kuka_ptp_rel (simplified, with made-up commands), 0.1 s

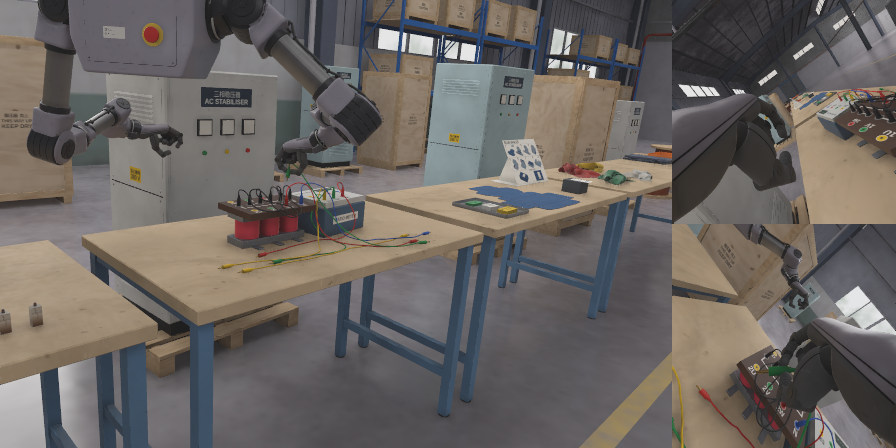R joints -21 51 125 90 -52 -67, 358 -259 272, 25 27 -93, 21 92 32, 0, tips 13 35 108, 22 54 109, 5 45 62, -12 43 56, -28 41 51. L joints -3 13 113 63 -51 -45, 512 171 285, 43 -43 -80, -61 51 -60, 10, tips 15 -29 108, 22 -64 109, 5 -44 75, -11 -40 66, -27 -37 59. Torso joints 710. Base. Camera -1229 -610 552, 96 12 -26, 14 -99 7

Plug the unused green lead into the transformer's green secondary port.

R: PTP_REL {A1 2.46, A2 -2.93, A3 -0.77, A4 -0.41, A5 -2.61, A6 -4.32}
R: GRIP(0.3)
L: GRIP(10.1)
